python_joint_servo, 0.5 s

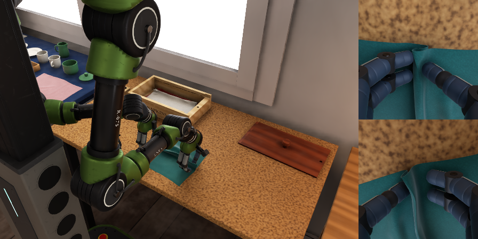R joints -1 -28 116 -11 -49 -163, 351 -231 16, 1 0 -100, -98 20 -1, 17, tips 0 -17 145, 12 17 146, -12 17 146. L joints -50 -9 102 -31 -66 -126, 357 -28 15, 0 0 -100, 100 -4 0, 9, tips 0 13 143, 12 -14 145, -12 -13 145. Torso joints 677. Base. Camera -377 -662 863, 67 44 -60, 55 -83 0
right.servo_j([-0.019, -0.482, 2.017, -0.186, -0.850, -2.851])
right.gripper.move(0.017)
right.move_thumb(0.000, -0.017, 0.145)
right.move_index(0.012, 0.017, 0.146)
right.move_middle(-0.012, 0.017, 0.146)
left.servo_j([-0.872, -0.161, 1.772, -0.545, -1.157, -2.202])
left.gripper.move(0.009)
left.move_thumb(0.000, 0.013, 0.143)
left.move_index(0.012, -0.014, 0.145)
left.move_middle(-0.012, -0.013, 0.145)
torso.move(0.677)
base.move(0.000, 0.000, 0.000)

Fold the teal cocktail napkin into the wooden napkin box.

right.servo_j([-0.019, -0.480, 2.008, -0.185, -0.849, -2.853])
right.gripper.move(0.001)
right.move_thumb(0.000, -0.007, 0.142)
right.move_index(0.012, 0.011, 0.144)
right.move_middle(-0.012, 0.009, 0.145)
left.servo_j([-0.869, -0.160, 1.768, -0.544, -1.155, -2.206])
left.gripper.move(0.000)
left.move_thumb(0.000, 0.006, 0.142)
left.move_index(0.012, -0.008, 0.144)
left.move_middle(-0.012, -0.007, 0.144)
